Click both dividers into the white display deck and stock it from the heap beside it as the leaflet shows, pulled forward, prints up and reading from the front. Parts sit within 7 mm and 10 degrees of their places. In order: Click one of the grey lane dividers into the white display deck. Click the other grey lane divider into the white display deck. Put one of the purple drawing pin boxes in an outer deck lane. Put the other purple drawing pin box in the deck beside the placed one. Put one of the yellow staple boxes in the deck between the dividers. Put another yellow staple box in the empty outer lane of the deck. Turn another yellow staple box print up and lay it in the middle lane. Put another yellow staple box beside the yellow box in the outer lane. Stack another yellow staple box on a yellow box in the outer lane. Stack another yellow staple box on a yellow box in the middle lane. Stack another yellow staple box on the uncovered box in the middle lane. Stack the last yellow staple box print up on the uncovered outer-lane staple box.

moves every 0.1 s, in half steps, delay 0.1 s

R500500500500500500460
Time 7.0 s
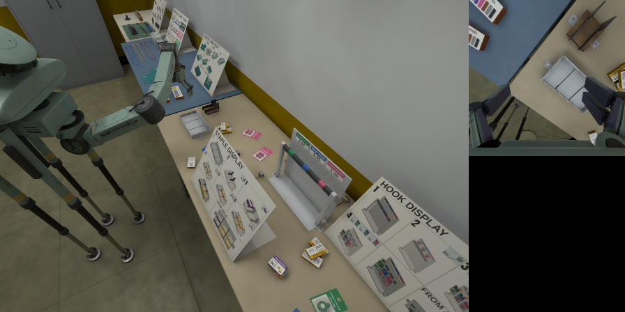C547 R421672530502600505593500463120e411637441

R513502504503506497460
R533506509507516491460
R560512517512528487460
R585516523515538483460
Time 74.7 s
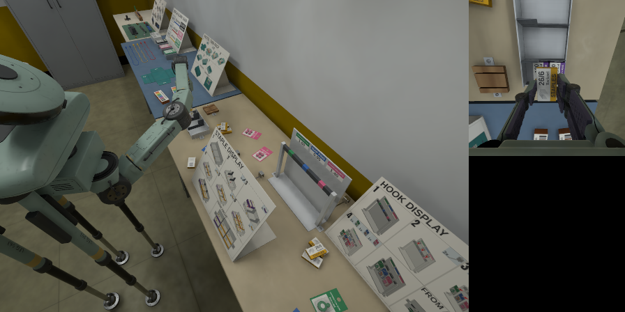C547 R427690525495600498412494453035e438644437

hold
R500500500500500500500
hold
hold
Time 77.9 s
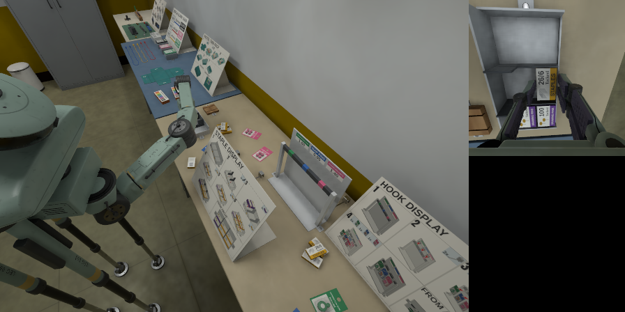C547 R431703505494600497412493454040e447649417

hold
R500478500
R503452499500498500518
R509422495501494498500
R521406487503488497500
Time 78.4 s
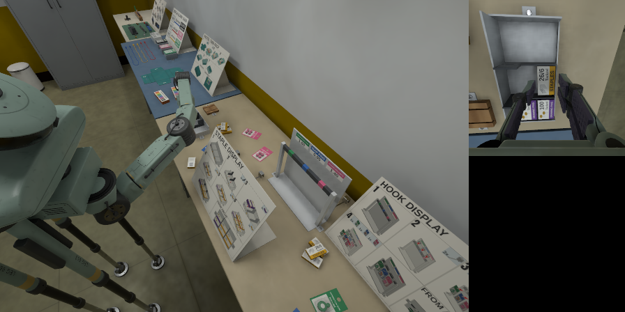C547 R431696504494600497412494453044e446647417

R549406470509474493500
R578422452514460486500
R594436439515454485500
R592442434513456484500
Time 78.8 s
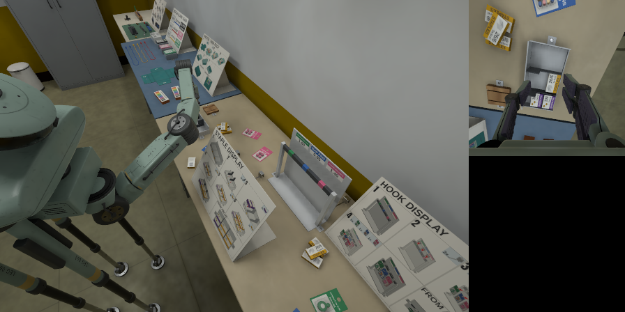C547 R444678497501600505425504434058e451637409

R590444429511458483500
R587446423507462483500
R589452420505464483500
R585456418504468484500
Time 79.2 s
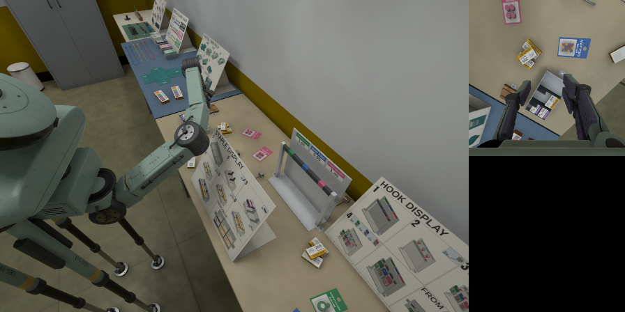C547 R465665480512598516452519414058e465629383

R585460414502472484500e529492408
R581464412500474485500e523496412
R582468406497476486500e517496410
R578470404496480488500e511496414
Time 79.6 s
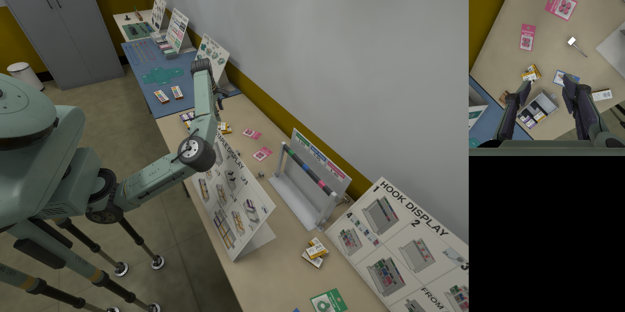C547 R483657461519596520473525407058e470628363

R578472400496484488500
R573478400496486490500
R573482396493490491500
R568484396492492493500
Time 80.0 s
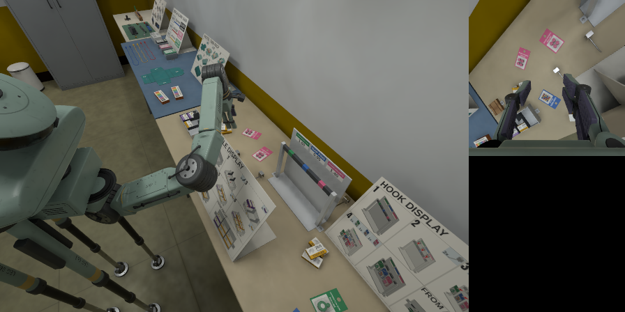C547 R500652439525595520485524404058e472628344

R567486395494494493500
R567490389494496493500
R565494388492498494500e491512432
R563494388492500494500
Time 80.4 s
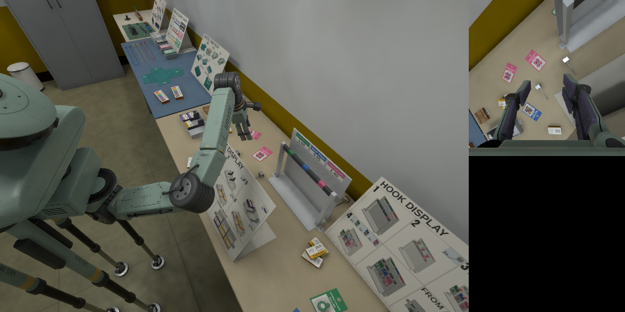C547 R515649416529594517490520403058e470629328

R561498389491500496500
R560500384491502496500
R559502388491500496500
R561504389493500497500
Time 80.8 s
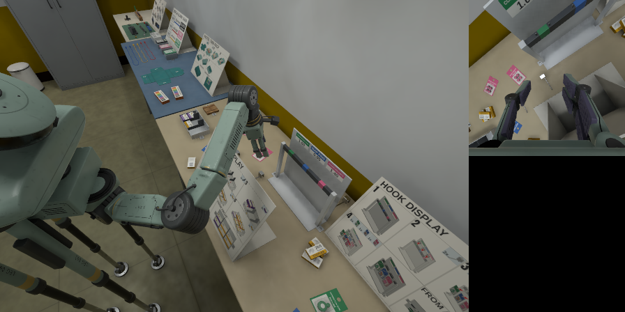C547 R528649392532594511491515402058e467631316

R562510385493498497500
R562516385491496496500
R560520391490494498500
R559526392492492499500e492524471
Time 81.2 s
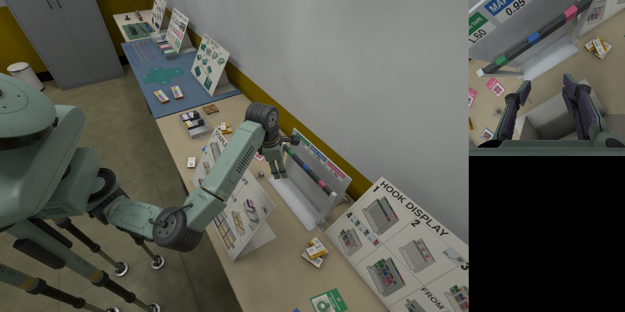C547 R541652368533594506494509401058e463634307

R557534392492490499500e496530472
R558542394491486501500
R558550396493482501500
R555558402492480503500
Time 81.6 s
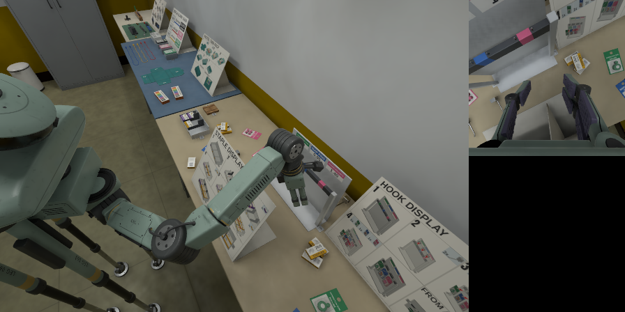C547 R553659349532595505503504400058e463638303

R552568409492478503500
R549578418494474504500
R541584431496470505500
R537584442495470507500
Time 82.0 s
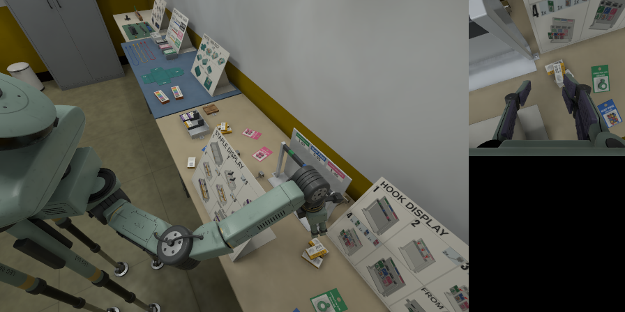C547 R565677328527596507523500403058e466648302

R527568461498476506500
R516548476498482504500
R507526488
hold
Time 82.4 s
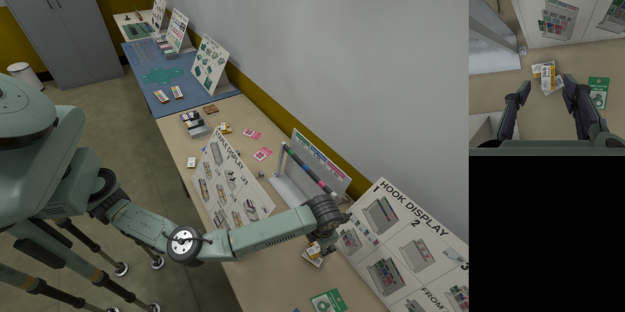C547 R569688321522597509536500407058e468652306

R501500503
hold
hold
hold
R502516501500498500500
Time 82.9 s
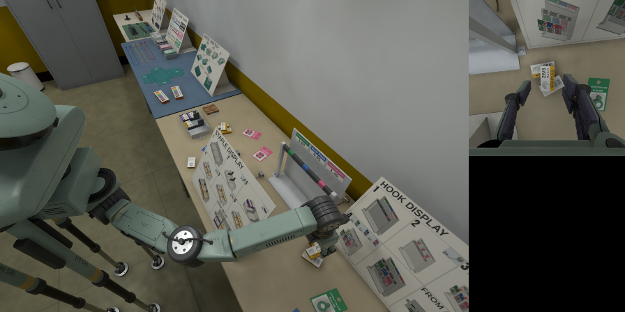C547 R569688322522597509536500407058e468652306

R504536500
R504554500
R504560500
R504552500
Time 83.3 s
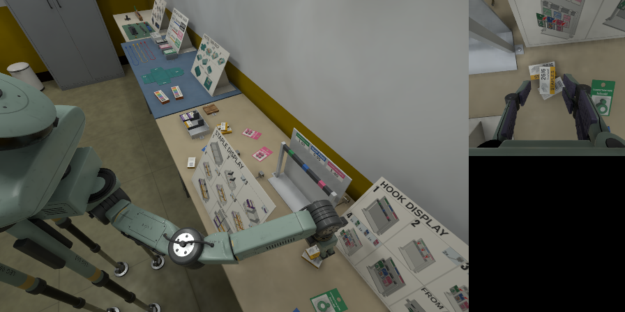C547 R570696322522597509537500407058e468657304

R503538499
R500520500
hold
hold
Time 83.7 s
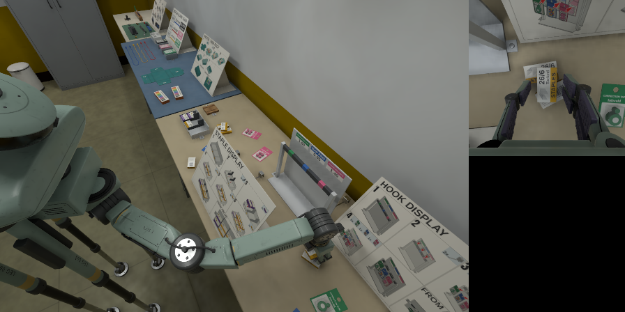C547 R570703322522597509537500407058e468660303

R500498500501500498460
R500498500500500500460
R500500500500500500460
R500500500500500500460
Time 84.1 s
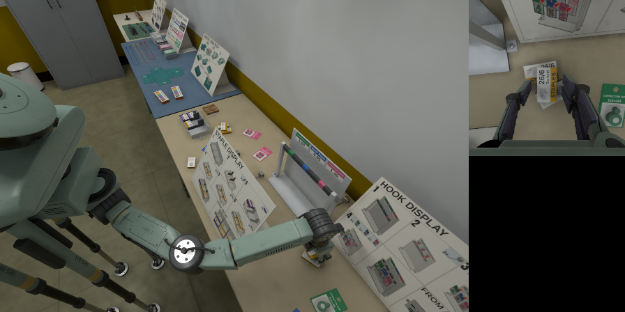C547 R570703322523597509537500407049e468660303

R501500498500500500460
R500500500500500500463
hold
hold
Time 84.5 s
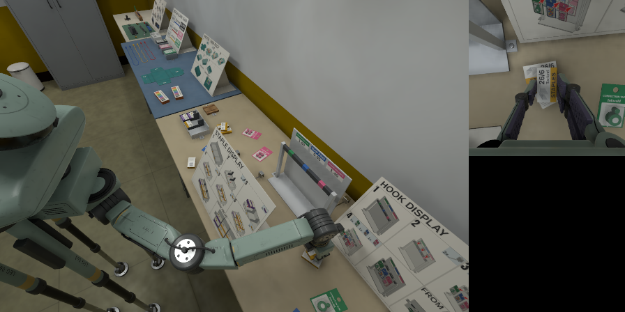C547 R570703322523597509537500407035e468660303

hold
hold
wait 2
R500478500
R500454500
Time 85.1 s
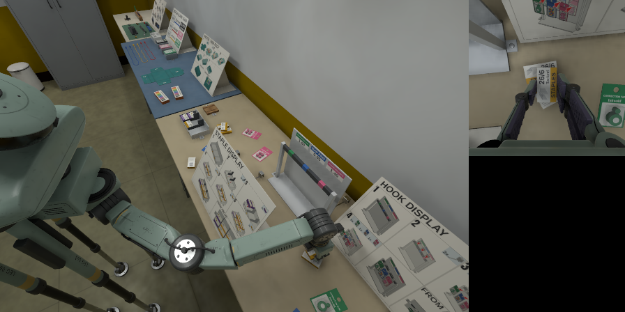C547 R570702322523597509537500407035e468659303

R497422501
R496402500499502497500
R490384503494510493500
R482382506493516491500
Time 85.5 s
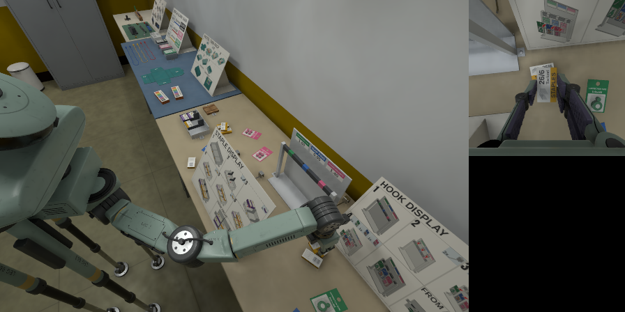C547 R569682322525596507534498406035e468649305

R475380514495520487500
R468384519498524488500e475450488
R460388533502528490500
R455398546506532492500
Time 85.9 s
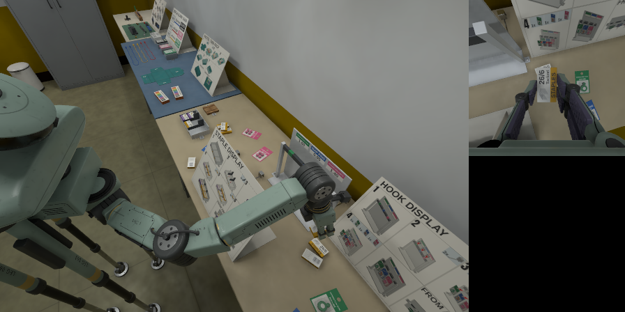C547 R562657326534594500517494402035e462637303

R447410561509536493500
R441420571515538495500
R437436580518538499500
R437446586521538502500
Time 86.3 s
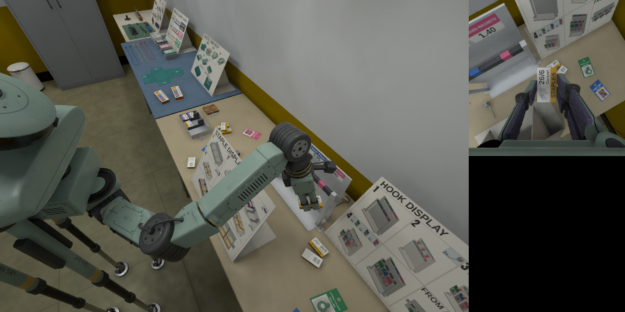C547 R550640340538592498489503401035e458628303

R438454589521536502500
R443464581520534504500
R455472564516526504500
R469480544512518503500
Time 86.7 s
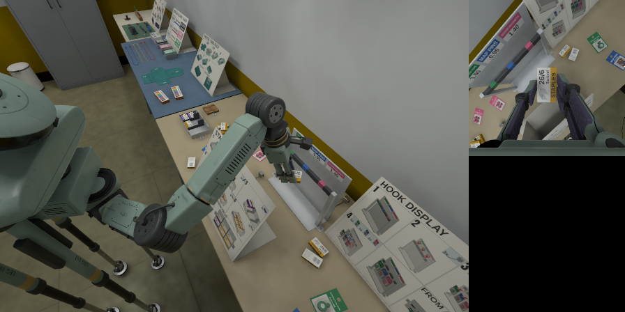C547 R538632356537593501466515407035e457623306

R485490522508510501500
hold
hold
hold
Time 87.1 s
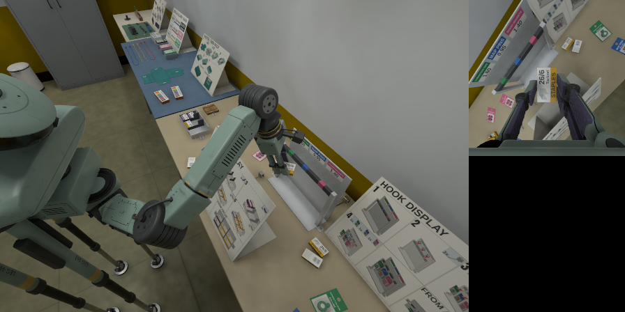C547 R536630359537593503461518410035e457622306

hold
B499502500
B498505500
B497509500
B495513500
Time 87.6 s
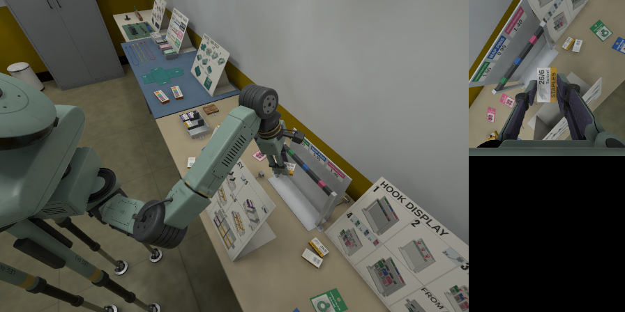C547 R535630360536593503461518410035e456622307

B494516500
B492519500
B491523500
B490526500
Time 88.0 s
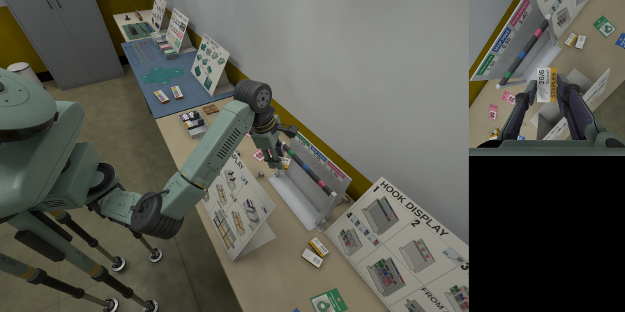C547 R531630367536593503461518410035e451622316

B489529500
B488532500
B487534500
B486537500
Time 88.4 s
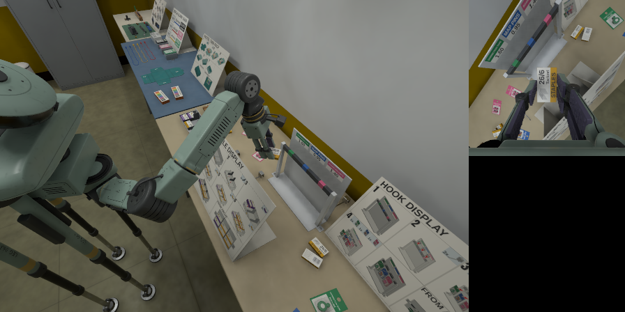C547 R525630379536593503461518410035e445622328

B485539500
B484541500
B483542500
B483544500
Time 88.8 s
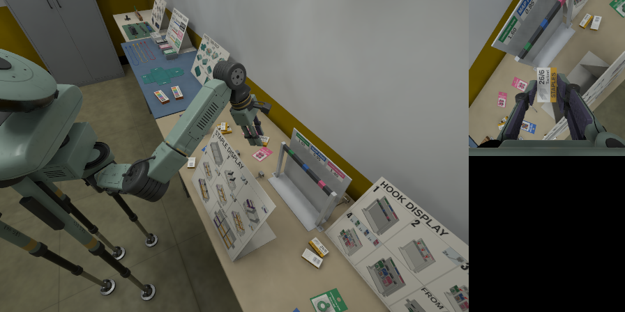C547 R516630395536593503461518410035e436622344

B483544500
B483545500
B482546500
B482547500
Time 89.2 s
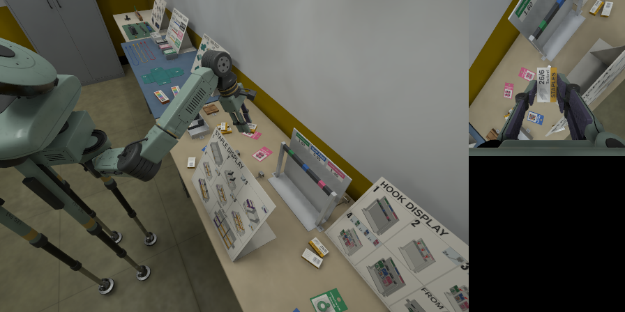C547 R508630410536593503461518410035e429622358

B482546500
B482545500
B483543500
B483543501
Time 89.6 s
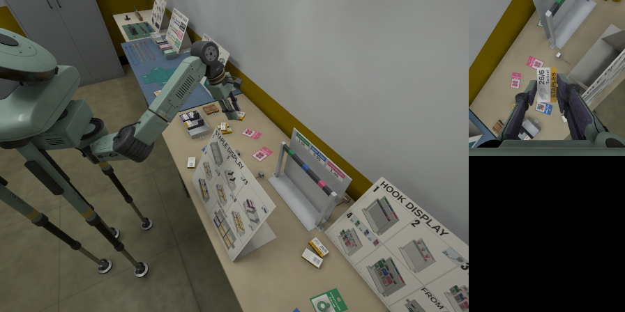C547 R496630431536593503461518410035e416622381

B484542500
B485540500
B485539500
B486536500
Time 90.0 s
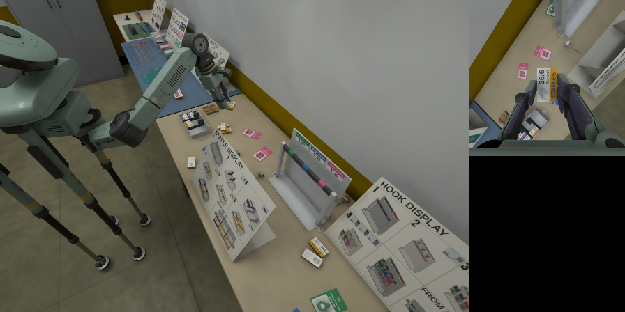C547 R487630448536593503461518410035e407622397

B486534500
R500500500 B488532500
B489529500
B490526500
